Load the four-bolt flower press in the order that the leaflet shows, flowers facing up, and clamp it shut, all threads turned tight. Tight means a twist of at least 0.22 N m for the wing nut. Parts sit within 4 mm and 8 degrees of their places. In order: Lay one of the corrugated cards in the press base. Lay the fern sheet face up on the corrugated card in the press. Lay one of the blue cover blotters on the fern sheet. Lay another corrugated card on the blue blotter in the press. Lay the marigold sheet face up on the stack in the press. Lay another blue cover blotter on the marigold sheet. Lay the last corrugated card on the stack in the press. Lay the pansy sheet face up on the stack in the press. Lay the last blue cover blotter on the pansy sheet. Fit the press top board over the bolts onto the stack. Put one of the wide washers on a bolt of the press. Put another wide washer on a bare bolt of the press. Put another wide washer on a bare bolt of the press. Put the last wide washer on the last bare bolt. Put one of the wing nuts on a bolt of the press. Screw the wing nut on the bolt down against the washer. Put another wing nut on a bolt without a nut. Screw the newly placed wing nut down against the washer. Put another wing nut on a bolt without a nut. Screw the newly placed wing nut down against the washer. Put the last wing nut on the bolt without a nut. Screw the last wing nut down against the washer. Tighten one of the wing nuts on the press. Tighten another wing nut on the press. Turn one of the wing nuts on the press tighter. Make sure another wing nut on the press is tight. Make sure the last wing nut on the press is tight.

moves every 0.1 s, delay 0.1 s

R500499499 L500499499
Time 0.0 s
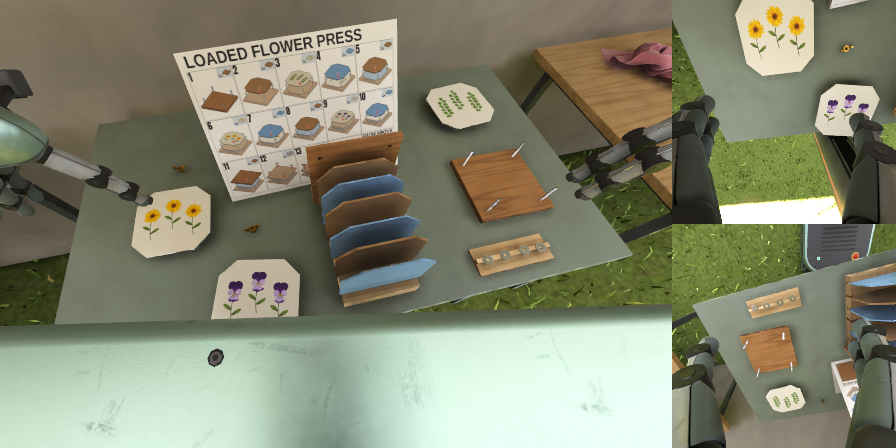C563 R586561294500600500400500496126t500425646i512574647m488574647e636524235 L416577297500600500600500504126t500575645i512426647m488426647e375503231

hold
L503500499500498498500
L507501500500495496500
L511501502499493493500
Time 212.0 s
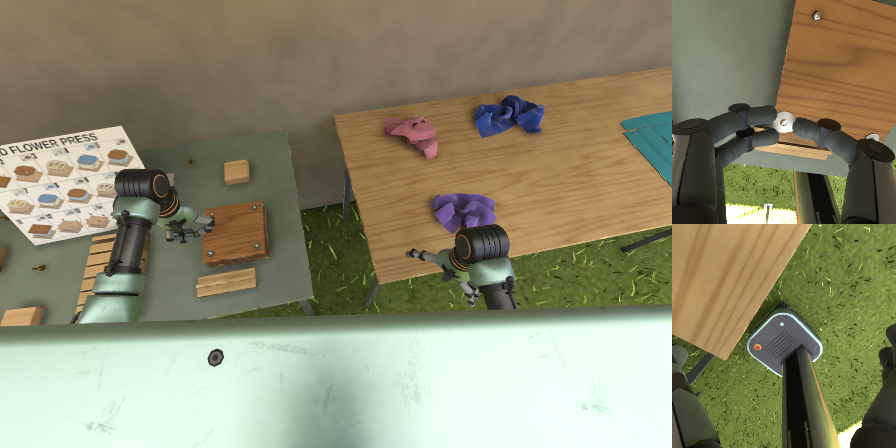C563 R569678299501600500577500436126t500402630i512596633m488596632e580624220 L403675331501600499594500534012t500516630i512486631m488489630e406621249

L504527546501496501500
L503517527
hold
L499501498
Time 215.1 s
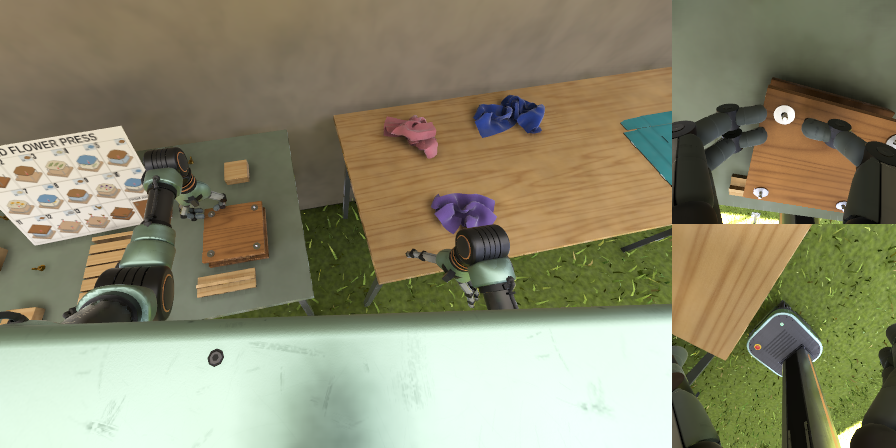C563 R569678299501600500577500436126t500402630i512596633m488596632e580624220 L402683351500600501592500539030t500524630i512477631m488477631e416617273

hold
hold
hold
Rt500502502i500499501m500499501
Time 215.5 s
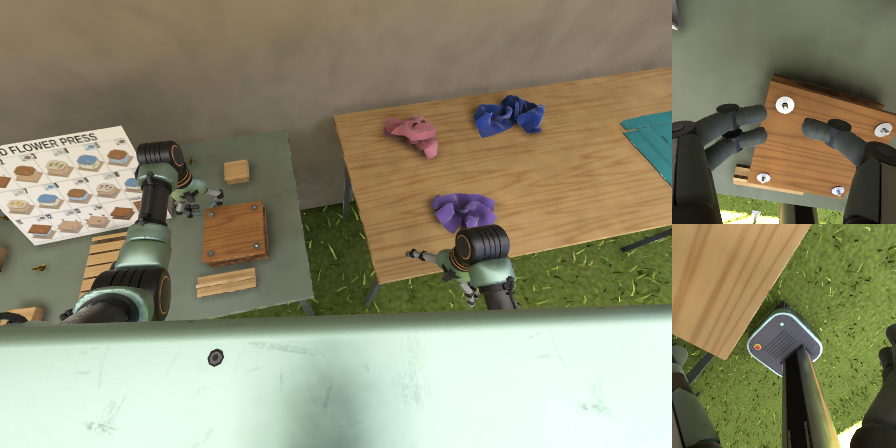C563 R569678299501600500577500436126t500402630i512596633m488596632e580624220 L402679351500600501592500539030t500524630i512477631m488477631e415617272

Rt500507506i500494505m500494505
Rt500514511i500486510m500486510
Rt500519513i500481512m500481512
Rt500516510i500483510m500483510
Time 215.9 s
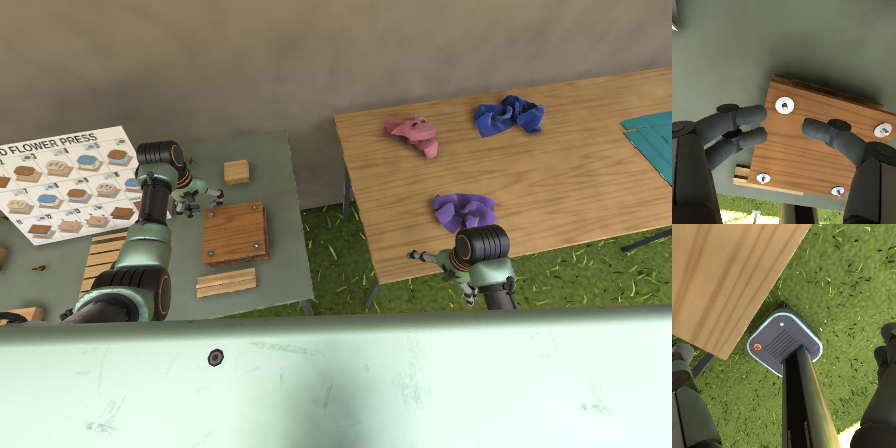C563 R569678299501600500577500436126t500406633i512593635m488593635e580624220 L402679351500600501592500539030t500524630i512477631m488477631e415617272

hold
hold
hold
hold
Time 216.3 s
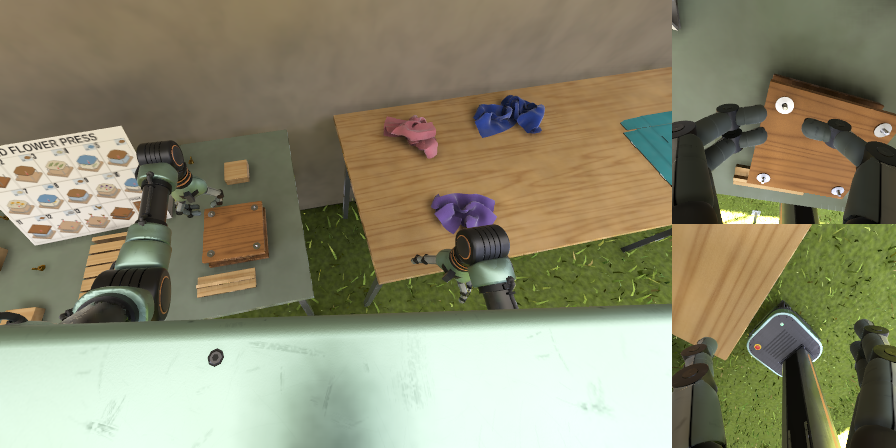C563 R569678299501600500577500436126t500424645i512574647m488574646e580624220 L402679351500600501592500539030t500524630i512477631m488477631e415617272

R519494515500501500500t500509500i500491500m500491500 L500475499
R539489531500503500500t500512500i500488500m500488500 L500451499
R548488537500503500500t500511500i500489500m500489500 L501442500
R549488538500503500500t500509499i500490499m500490499 L502444500499501500500
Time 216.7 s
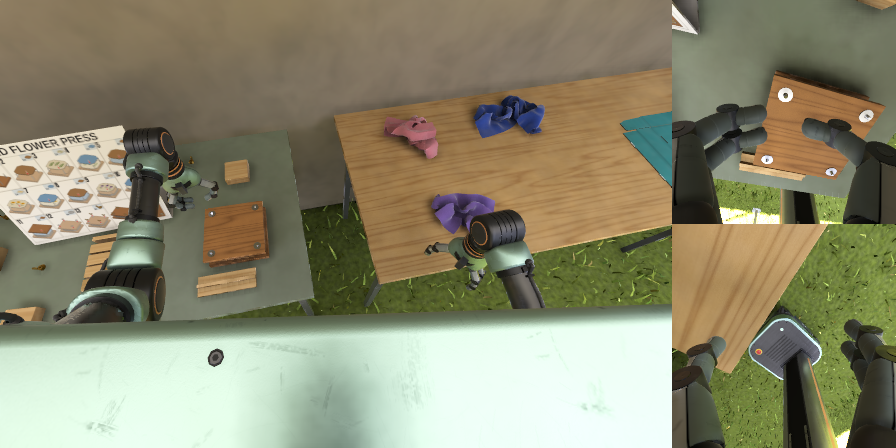C563 R580676308501600500575499434113t500434646i512564647m488564647e591622227 L402666351500600501592500539030t500524630i512477631m488477631e414616272

R546487537500503500500t500507500i500489500m500489500 L501466499
R545486536501503500500t500506500i500489500m500489500 L499488498
R545486536501503500500t500506500i500488500m500488500
R545486536500503500500t500507500i500489497m500488497
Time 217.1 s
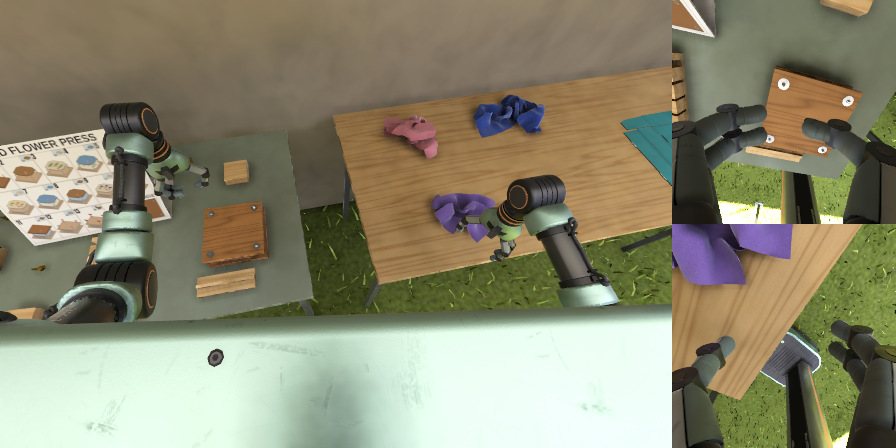C563 R597671322500600500572500431094t500442646i512553647m488553647e607614243 L402654351500600500592500538030t500524630i512477631m488477631e410614274

R545487536500503500500t500507500i500489493m500488493
R546487536501503500500t500508500i500487486m500487486
R545487535501503499500t500509498i500488487m500489487
R544487535501503499500t500509494i500489491m500490491
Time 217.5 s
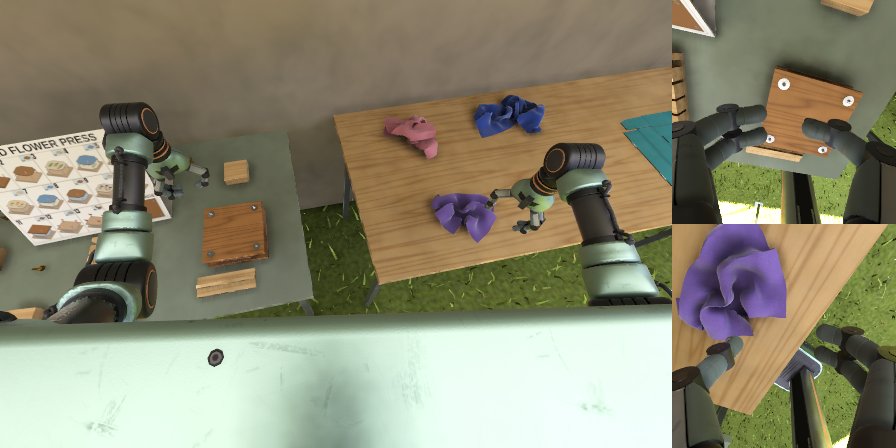C563 R619665340499600500569500427066t500452646i512535637m488534637e611608259 L402654351500600500592500538030t500524630i512477631m488477631e410614274

R541488534500503499500t500509490i500490496m500490496
R539489531500503499500t500511487i500491499m500491499
R527491522t500511489i500494499m500494499
R510496509t500509494i500495500m500495500
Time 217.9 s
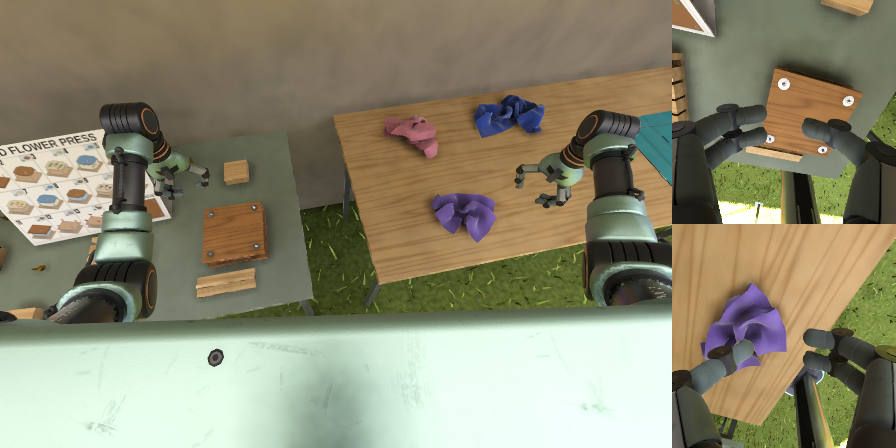C563 R637660355499600500565500424041t500465634i512523631m488523631e609600278 L402654351500600500592500538030t500524630i512477631m488477631e410614273

R501499500t500507498
Rt500505499m500498500
Rt500505500
Rt500504499i500499499
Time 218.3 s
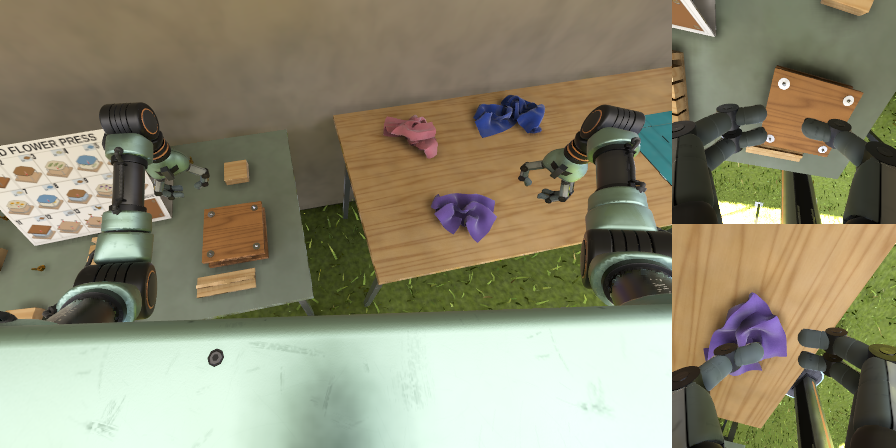C563 R639660356500600500565500424029t500474629i512520631m488520631e608598282 L402654351500600500592500538030t500524630i512477631m488477631e410614274

Rt500505499i500498499m500498499
R498499499t500501500i500499500m500499500
Rt500502499i500498499m500498499
Rt500501501i500501501m500501501
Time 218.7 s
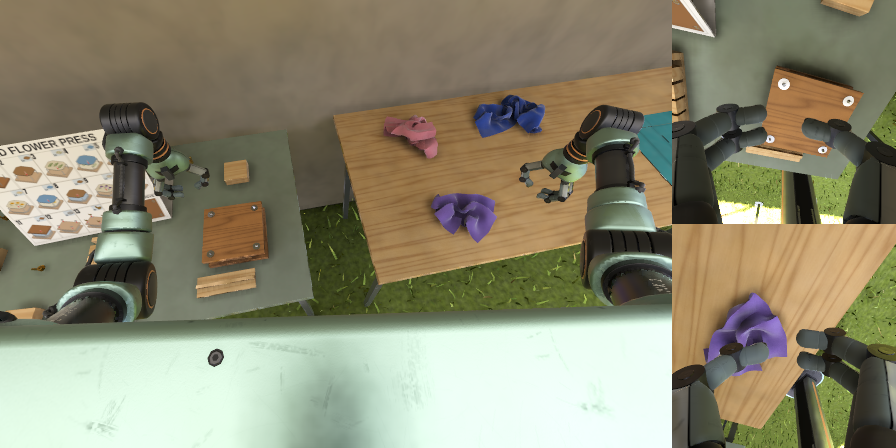C563 R638660356500600500565500424024t500478629i512519630m488519630e608598282 L402654351500600500592500538030t500524630i512477631m488477631e410614273

Rm500501500
hold
Ri500501500 B500501501
B501508508
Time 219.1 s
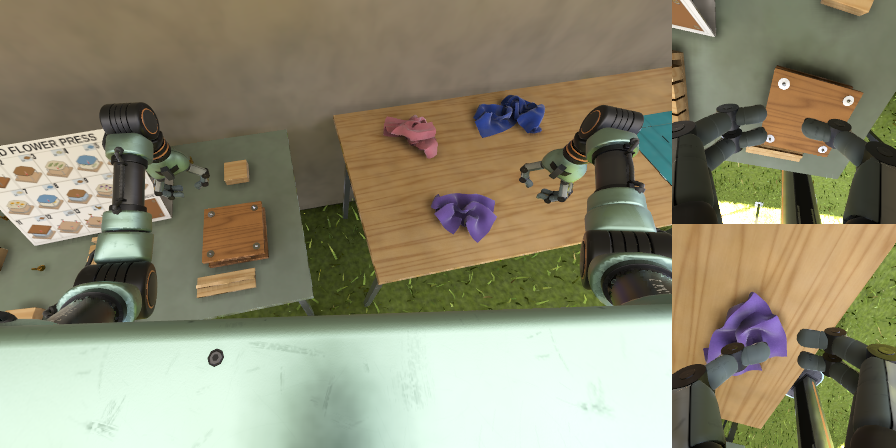C563 R638660356500600500565500424023t500479630i512519631m488520630e608598282 L402654351500600500592500538030t500524630i512477631m488477631e410614274

B502520521
B502533535
B503544546
B503554555
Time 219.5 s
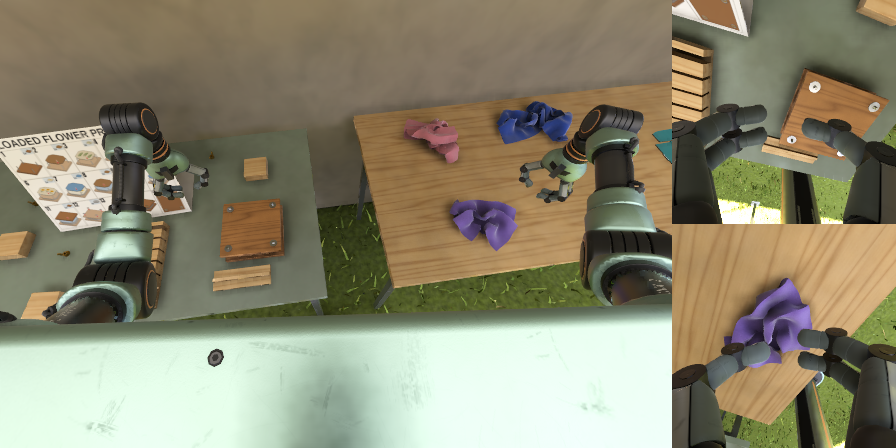C563 R636661356499600500565500424023t500479630i512520631m488520630e604598282 L400653351499600500592501538030t500524630i512477631m488477631e407614274

B503560561
B503562565
B503561565
B502558561
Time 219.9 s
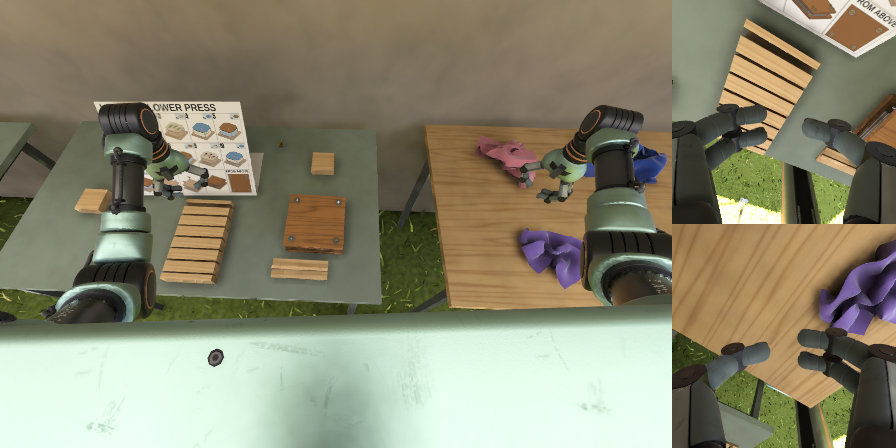C563 R638660355500600500566499424023t500479630i512520631m488520630e609598281 L402654350500600500592500538030t500524630i512477631m488477631e411614273

B502551554
B502540544
B502530533
B501518519
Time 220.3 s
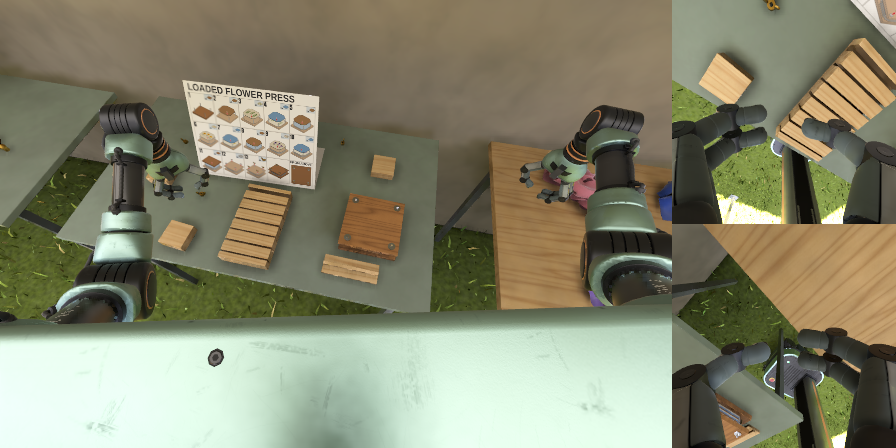C563 R639659356501600500565499424023t500479630i512520631m488520630e613598280 L403655350501600500592499538030t500524630i512477631m488477631e415614274

B502507508
B508506510
B517513521
B525523533
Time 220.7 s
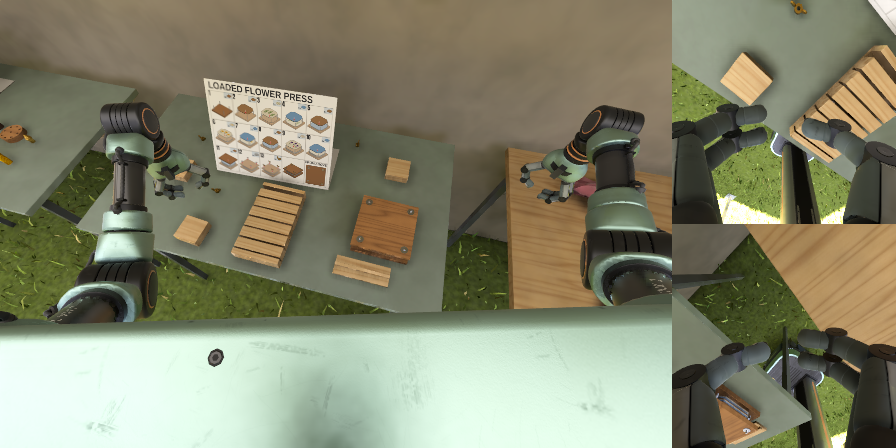C563 R638660356500600500565500424023t500479630i512520631m488520630e607598282 L401653352500600500592500538030t500524630i512477631m488477631e410614275

B533533545
B540540553
B544543559
B544544561
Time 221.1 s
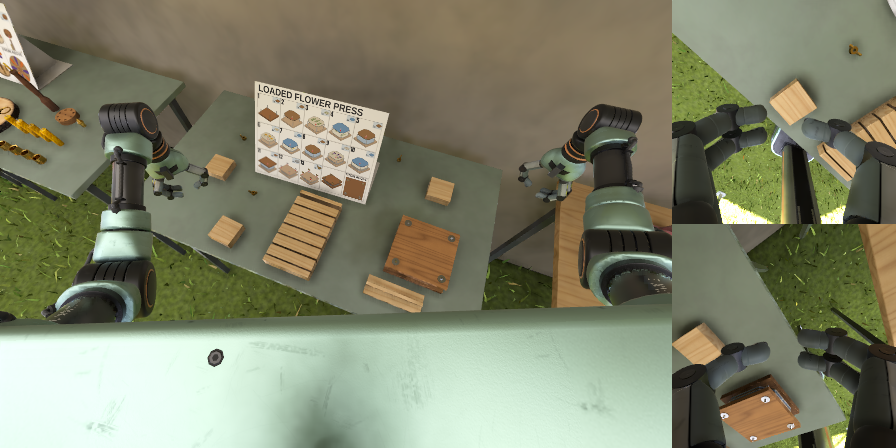C563 R637660356500600500566500424023t500479630i512520631m488520630e611598277 L401654351500600500592500538030t500524630i512477631m488477631e413613273

B544544562
B541541558
B538537554
B531530544
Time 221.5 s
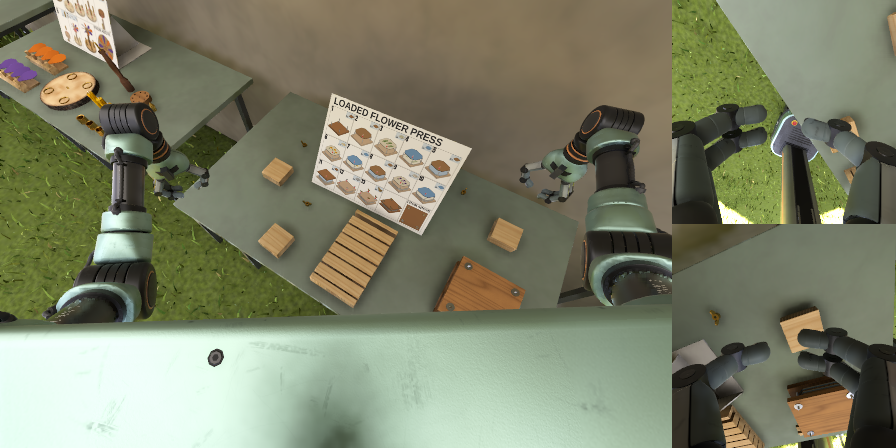C563 R638660355500600500565500424023t500479630i512520631m488520630e611598277 L402654350500600500592500538030t500524630i512477631m488477631e413614272

B525524535
B517516523
B507507510
hold
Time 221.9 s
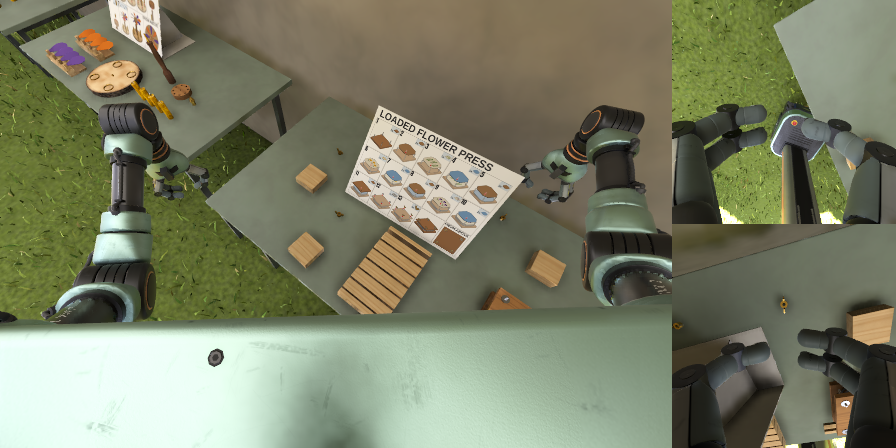C564 R639660355501600499565499424023t500479630i512520631m488520630e610598280 L403655350501600500592499538030t500524630i512477631m488477631e412614271

hold
hold
hold
hold
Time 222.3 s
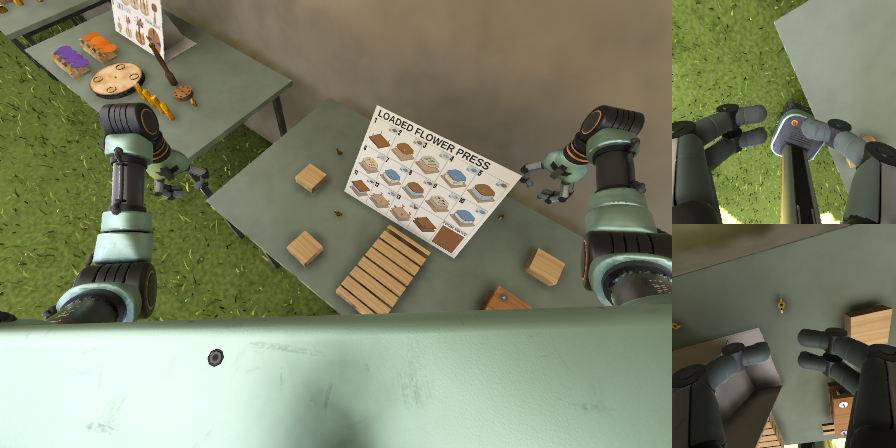C563 R638660356500600500565500424023t500479630i512520631m488520630e607598282 L401653351500600500592500538030t500524630i512477631m488477631e409614274

R497498501500500500500
hold
hold
hold
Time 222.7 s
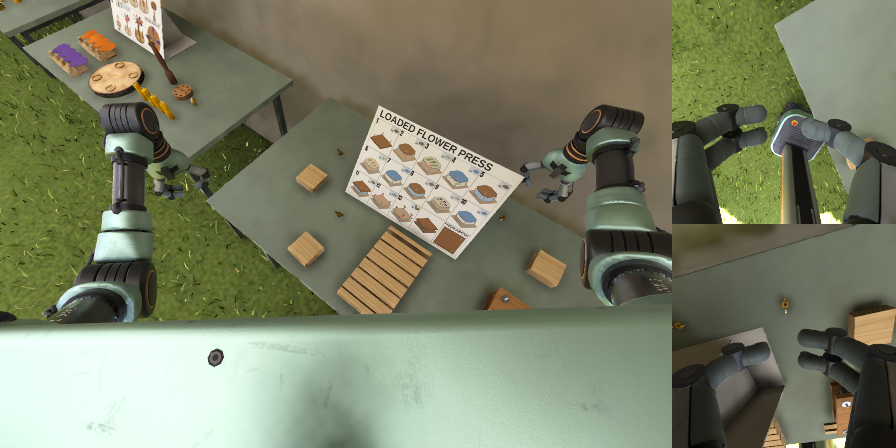C563 R638660356500600500565500424023t500479630i512520631m488520630e608598282 L402654351500600500592500538030t500524630i512477631m488477631e411614273

hold
R499502500e498503503 L499503500e501503502
R498509500e498509503 L499510500e501509502
R499516499e499516502 L500516499e501516502
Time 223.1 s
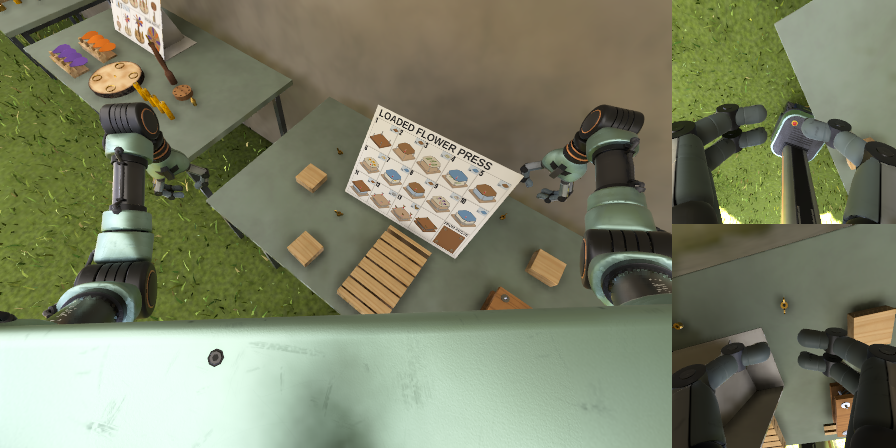C563 R638660356500600500565500424023t500479630i512520631m488520630e608598282 L402654351500600500592500538030t500524630i512477631m488477631e410613274

R500522498e498520502 L500522499e501521501
R500525498e498522503 L500525499e502522501
R499523499e498521503 L500524499e501521501
R499520499e498520502 L499521498e501521501
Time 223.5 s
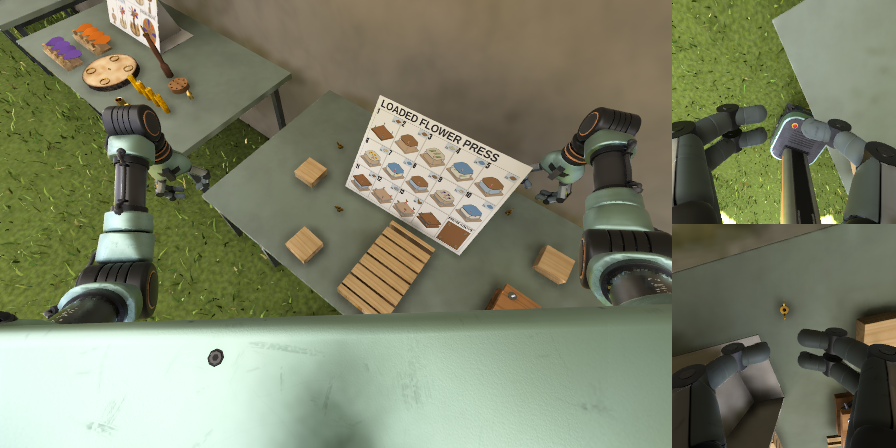C563 R638662356500600500565500424023t500479630i512520631m488520630e608597282 L402656351500600500592500538030t500524630i512477631m488477631e411613274

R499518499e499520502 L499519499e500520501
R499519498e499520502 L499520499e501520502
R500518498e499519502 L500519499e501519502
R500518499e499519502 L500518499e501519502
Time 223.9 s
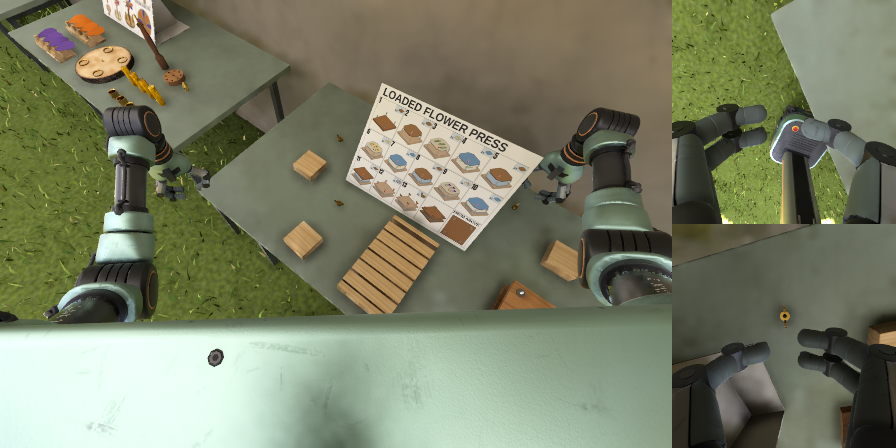C563 R638662356500600500565500424023t500479630i512520631m488520630e608597282 L402656351500600500592500538030t500524630i512477631m488477631e411613273

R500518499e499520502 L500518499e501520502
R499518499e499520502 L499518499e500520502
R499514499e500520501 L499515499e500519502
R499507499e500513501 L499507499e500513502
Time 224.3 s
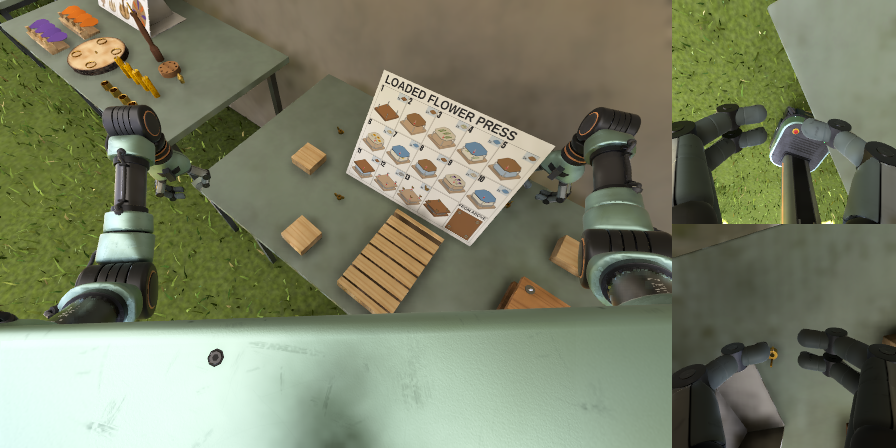C563 R638661356500600500565500424023t500479630i512520631m488520630e607597282 L402655351500600500592500538030t500524630i512477631m488477631e411613273

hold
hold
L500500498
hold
